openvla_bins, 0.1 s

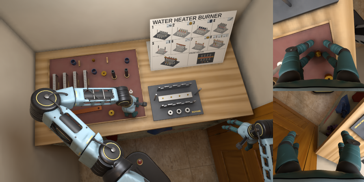R 461 200 925, 0 30 95, -68 -69 22, 112, tips 19 -66 131, 19 66 131, -19 66 131, -19 -66 131. L -16 93 1071, 21 32 92, -15 94 -30, 21, tips 19 19 131, 19 -19 131, -19 -19 131, -19 19 131. Base. Camera 1077, 0 -30 -95

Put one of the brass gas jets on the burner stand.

128 128 128 128 128 128 255 128 128 128 128 128 128 128 128 128 128 128 128 128 128 128 128 128 128 44 128 126 128 128 130 128 128 130 128 128 127 128 128 128 128
